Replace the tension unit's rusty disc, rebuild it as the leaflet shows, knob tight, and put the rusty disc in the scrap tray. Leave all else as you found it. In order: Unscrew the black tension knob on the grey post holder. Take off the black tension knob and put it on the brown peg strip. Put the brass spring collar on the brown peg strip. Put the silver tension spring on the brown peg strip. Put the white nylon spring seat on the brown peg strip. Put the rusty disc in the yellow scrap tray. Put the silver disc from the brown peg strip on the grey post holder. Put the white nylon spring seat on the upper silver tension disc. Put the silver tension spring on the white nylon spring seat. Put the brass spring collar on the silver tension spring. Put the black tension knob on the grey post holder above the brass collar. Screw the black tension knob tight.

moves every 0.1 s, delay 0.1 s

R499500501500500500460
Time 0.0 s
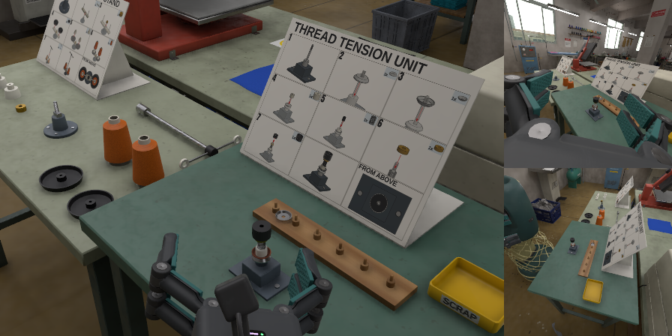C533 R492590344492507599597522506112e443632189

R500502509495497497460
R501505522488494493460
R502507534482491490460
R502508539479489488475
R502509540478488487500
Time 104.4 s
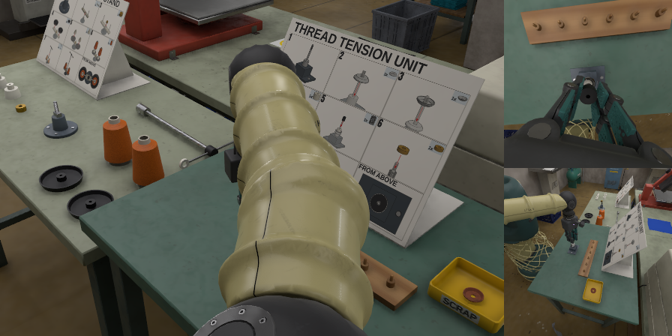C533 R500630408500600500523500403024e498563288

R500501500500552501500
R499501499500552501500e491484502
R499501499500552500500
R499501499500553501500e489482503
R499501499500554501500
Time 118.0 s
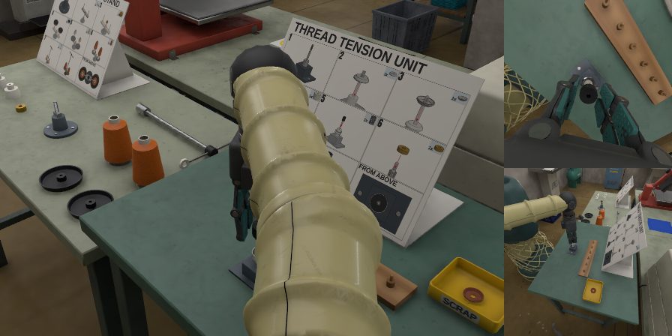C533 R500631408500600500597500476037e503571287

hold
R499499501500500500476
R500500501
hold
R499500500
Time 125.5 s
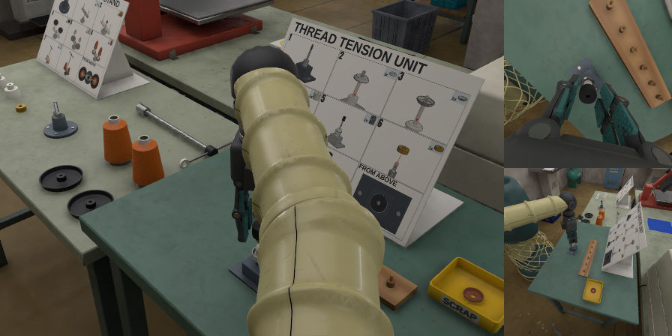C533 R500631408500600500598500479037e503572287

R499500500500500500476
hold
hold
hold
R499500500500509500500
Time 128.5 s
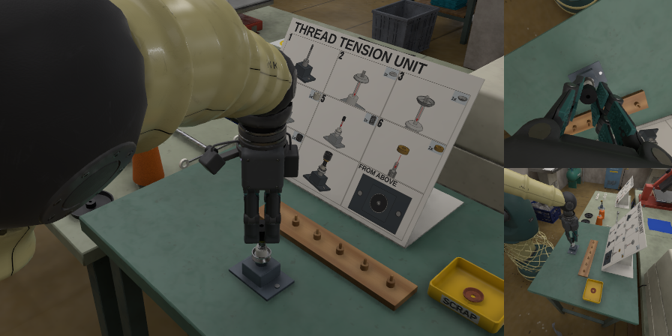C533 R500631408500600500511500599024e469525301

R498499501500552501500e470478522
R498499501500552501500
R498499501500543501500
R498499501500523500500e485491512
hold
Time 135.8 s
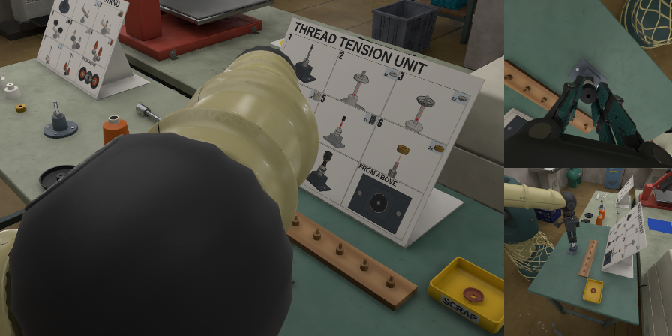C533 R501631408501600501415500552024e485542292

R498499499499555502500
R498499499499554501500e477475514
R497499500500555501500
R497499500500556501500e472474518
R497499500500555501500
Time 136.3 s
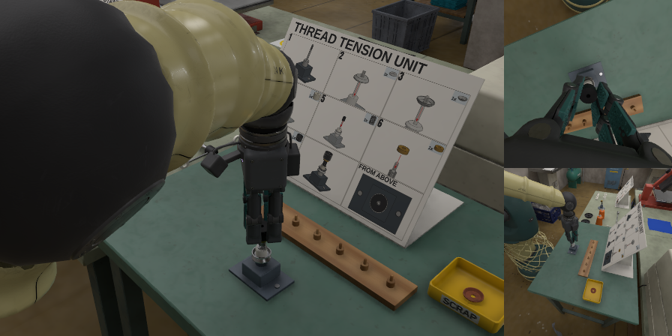C533 R501631408500600501502499600024e472528299

R497499500500554501500e468475523
R497499501500556501500
R499500500500489500500e506505495
hold
hold
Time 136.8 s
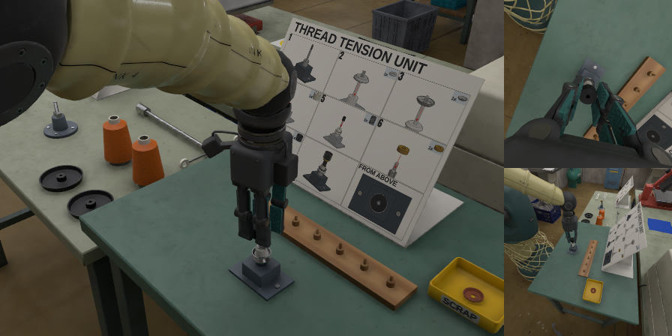C533 R500631408500600501548499588025e461519307

hold
hold
R499499501500507500500
R499499501500516500500
R499499501500522500500
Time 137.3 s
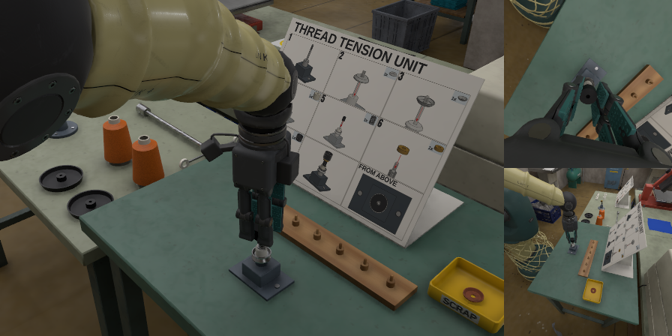C533 R500631408500600500548500588025e463520305

R499499501500522500500e489492508
R499500501501522501500
R499500501501522501500
R499499501500515500500
R499499501500508500500
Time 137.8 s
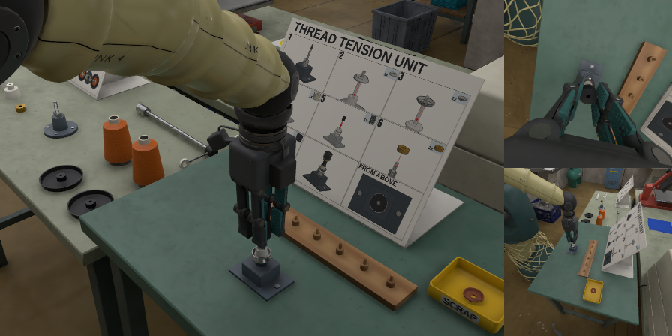C533 R500631408500600500575500566024e457516310

hold
hold
R499499501500503500540
R499499501500503500540
R499499501501503500540
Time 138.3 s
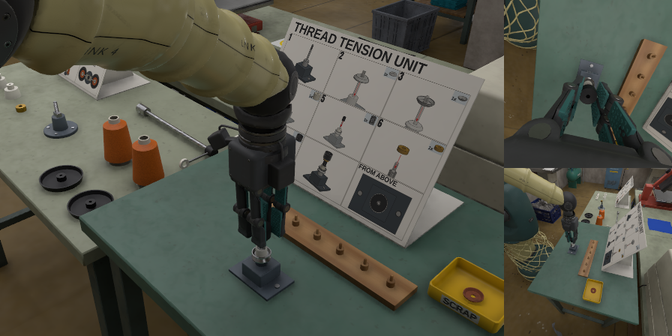C533 R500631408500600500576500565029e456515311

R500499500501502500529
hold
hold
R499495500
R499485500
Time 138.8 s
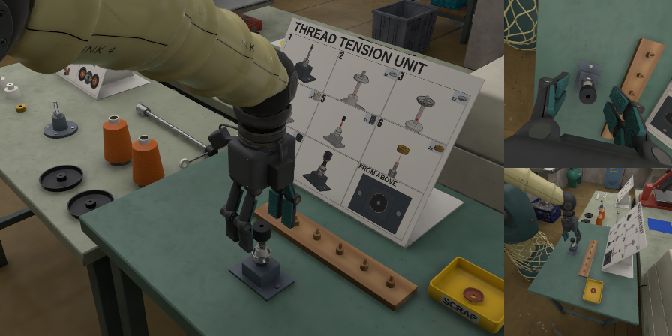C533 R500630408500600501578499563070e456515311

R498475499501500499500
R496471497503500496500e485490481
R492472494508500491500
R490478491513500486500
R489484491513500486500
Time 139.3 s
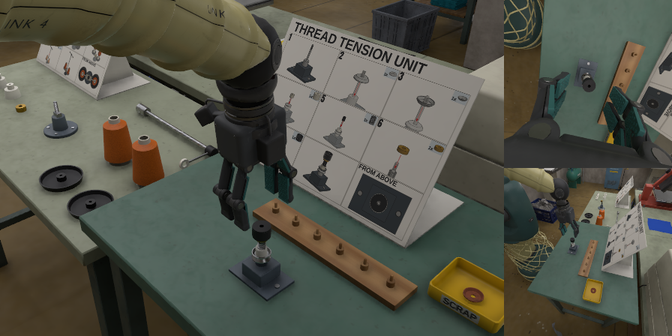C533 R498617406510599510577486562070e448510303

R491489492511500488500e477492470
R494493494509500490500e509510458
R495494493508500491500e531524448
R495492492509500491500e538533445
R492489493510500489500e537538446
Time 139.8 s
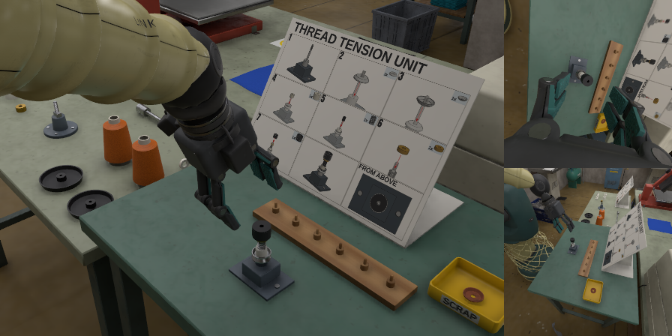C533 R494612402530591529571458557070e444511281

R490488493512500487500e533539450
R490488491513501486500e528539454
R490487490514500485500e524538459
R493491494509500489500e516526475
R497496498504500496500e506510492
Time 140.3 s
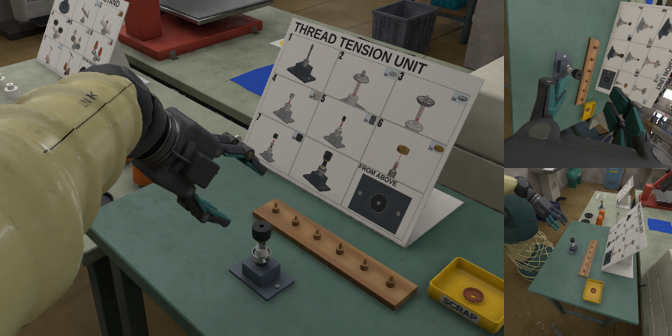C533 R489605397551572548557430544070e461532254

Re501502499
hold
hold
hold
hold
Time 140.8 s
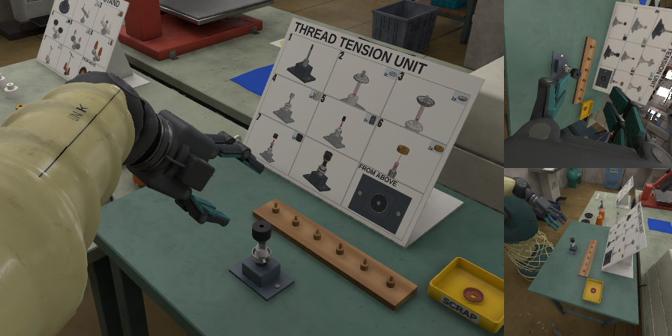C533 R489605397552570549556429542070e463534252

hold
hold
hold
hold
hold
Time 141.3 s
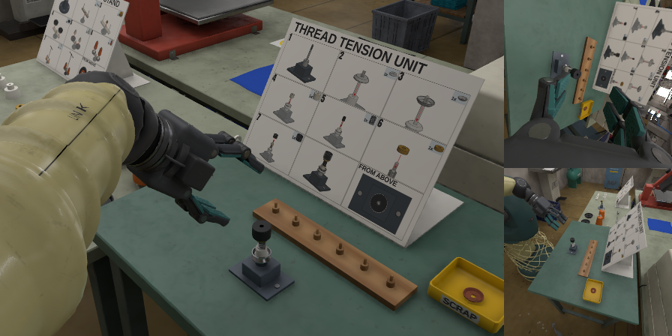C533 R489605397552570549556429542070e463534252

hold
hold
hold
hold
hold
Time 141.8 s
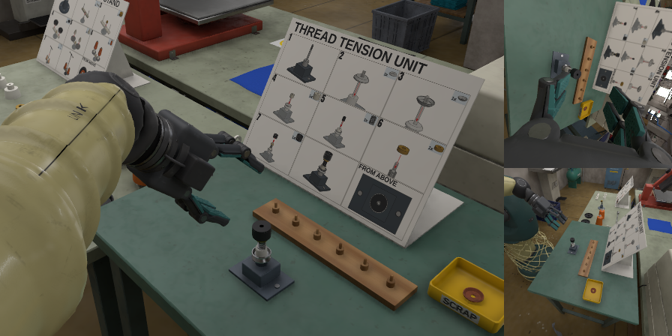C533 R489605397552570549556429542070e463534252

done
